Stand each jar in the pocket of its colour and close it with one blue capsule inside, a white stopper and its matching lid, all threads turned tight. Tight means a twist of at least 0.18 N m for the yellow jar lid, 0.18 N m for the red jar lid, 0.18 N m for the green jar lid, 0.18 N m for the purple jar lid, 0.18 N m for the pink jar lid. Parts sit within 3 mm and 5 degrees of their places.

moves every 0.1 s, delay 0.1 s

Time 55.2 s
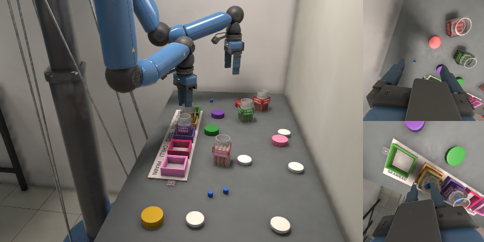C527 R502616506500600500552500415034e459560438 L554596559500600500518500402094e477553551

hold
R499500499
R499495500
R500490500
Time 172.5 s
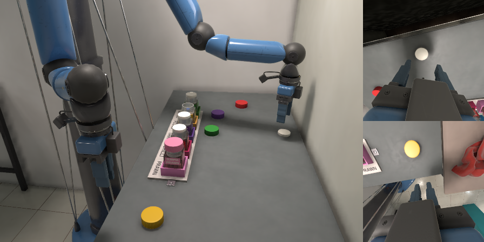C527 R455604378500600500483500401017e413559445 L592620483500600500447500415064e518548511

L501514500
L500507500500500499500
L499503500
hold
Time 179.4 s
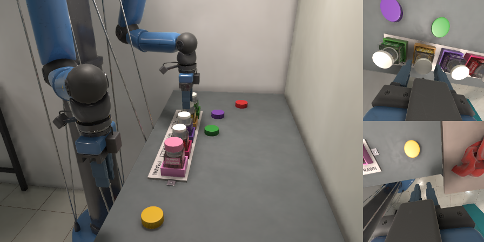C527 R454604378500600500483500401017e413560445 L503612502500600500484500401060e443550554

hold
L500495500
L500490500
L500485500
L500484500
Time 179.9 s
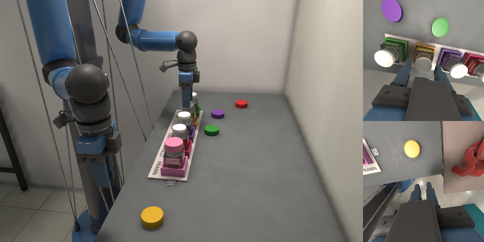C527 R454604378500600500483500401017e413559445 L504610502500600500484500401060e443550554

L500487500
L500492500
L500496500
hold
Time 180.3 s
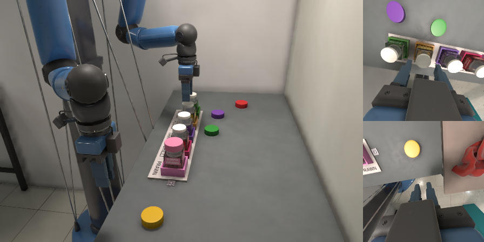C527 R454604378500600500483500401017e413559445 L503604502500600500484500401060e443550554

hold
hold
B497501500
B487505500
B473511500
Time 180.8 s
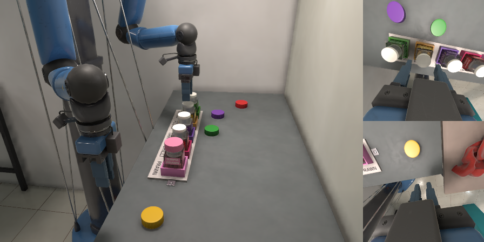C527 R454604379500600500483500401017e413559446 L503604502500600500484500401060e443550554

L498500503499500499500 B462516501
L496499506 B456518501
B457518501
B463515500
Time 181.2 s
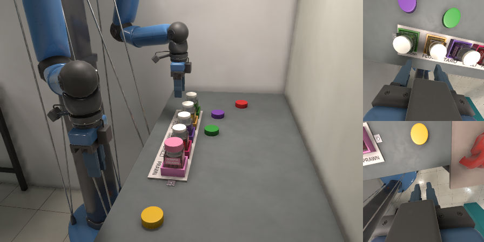C527 R445604391500600501484501401017e404559458 L494604515500600500484500401060e433550567

B475510500
B489504500
hold
hold
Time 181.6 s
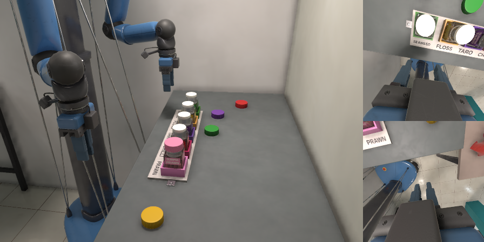C527 R436603403501600500484500401017e395559469 L485604527501600499484499401060e425550578

hold
hold
hold
hold
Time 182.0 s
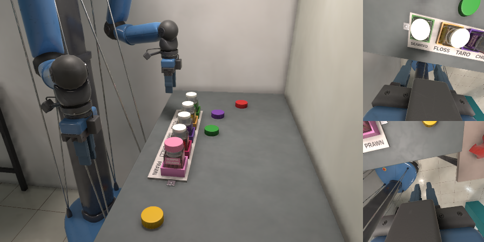C527 R438604400500600501484501401017e396559468 L487604524500600500484500401060e426550577

hold
L501500498
hold
L501500500500500500514
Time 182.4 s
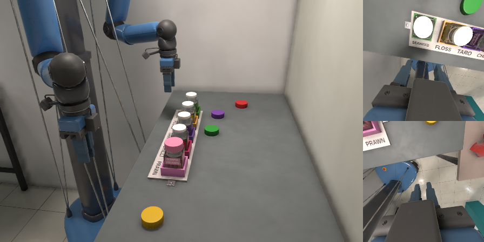C527 R437604402500600500484500401017e396559468 L486604526500600500484500401060e425550577

L508500501500503500500
L518500502500506500500
L530499502500509500500
L541499501500512500500
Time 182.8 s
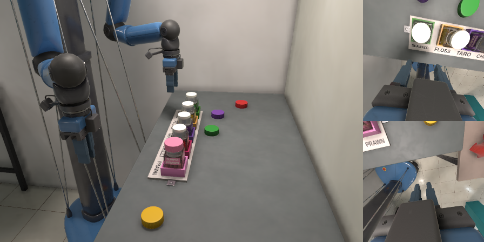C527 R437604401500600500484500401017e396559468 L490604525500600500480500402065e426552573

L546500501500513500500
L547500502500513500500
L546502502500513499500
L545506503500513499500
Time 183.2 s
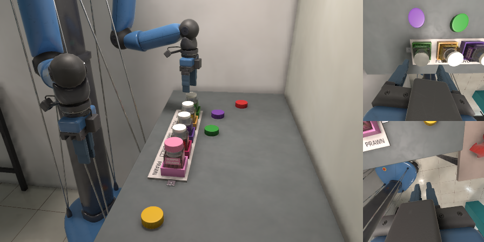C527 R437604401500600500484500401017e396559468 L509604525500600499462499408074e437558559

L542512502500513499500
L540519502501513499500
L534526501501514500500
L526530500500513500500
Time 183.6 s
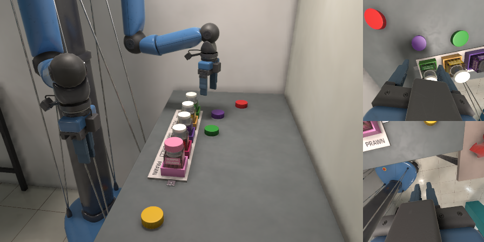C527 R437604401500600500484500401017e396559468 L528609526500600499444500417074e453560551

L516530500500511499500
L508527501500509499500
L502521501500505499500
L500514500500502499500
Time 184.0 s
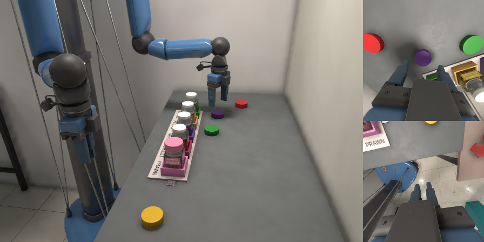C527 R437604401500600500484500401017e396559468 L536622526500600500430500428074e460560549

L500508499
L500504499
hold
hold
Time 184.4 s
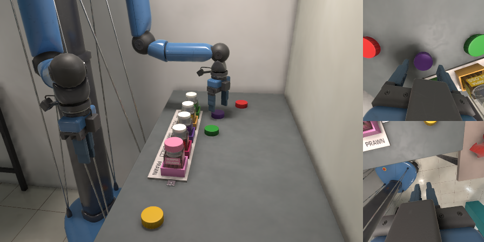C527 R437604401500600500484500401017e396559468 L536627526501600500429500429074e460560549

hold
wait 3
L500500501
hold
hold
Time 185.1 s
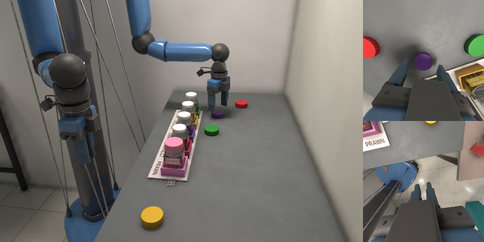C527 R437604401500600500484500401017e396559468 L536627526501600500429500429074e460560549

L500506500
L500513500
L500516500
L500515500500500500466
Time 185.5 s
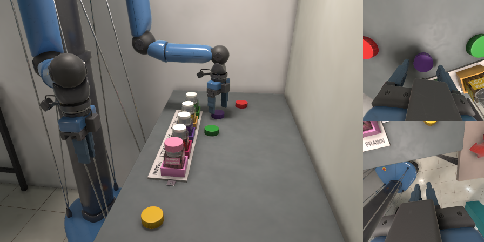C527 R437604401500600500484500401017e396559468 L536630526501600500429500429074e460560549

L500510500
L500506500
hold
hold
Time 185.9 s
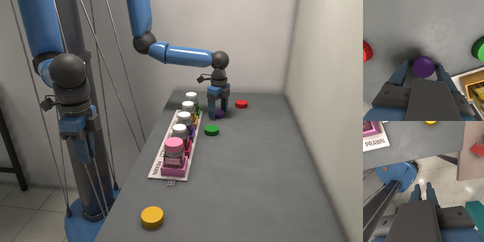C527 R437604401500600500484500401017e396559468 L536634526501600500429500429074e461560549

hold
hold
hold
hold
L500496500
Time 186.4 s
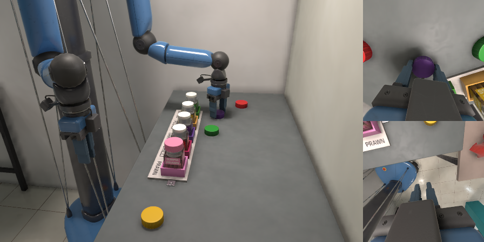C527 R437604401500600500484500401017e396559468 L536635526501600500429500429054e461560549

L500490500500498500500
L498479498500491500500
L496469494500482500500
L491463488500474500500
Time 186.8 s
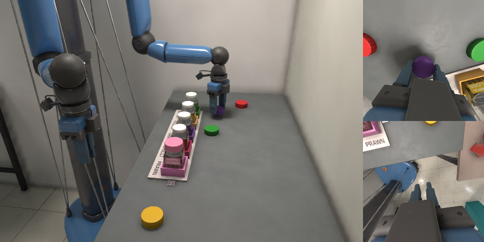C527 R437604401500600500484500401017e396559468 L536628525501600500436500423054e460560549

L486462482500468501500
L482465476499465501500
L480469471499465501500
L477474468499465501500
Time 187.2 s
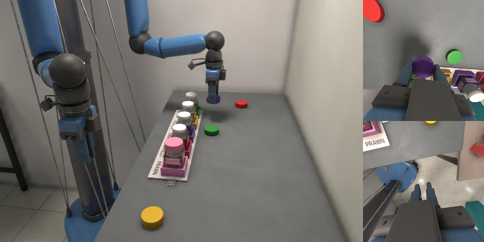C527 R437604401500600500484500401017e396559468 L529612517501600500480500402054e457560550

L475479465500465501500
L474484463500464501500
L474488462499464500500
L473492462499465500500
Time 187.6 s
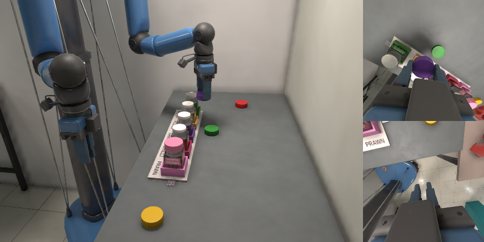C527 R437604401500600500484500401017e396559468 L518603502501600500533500406054e456560551

L473496462499465501500
L474499462499464501500
L476501465499465501500
L480504471499471501500
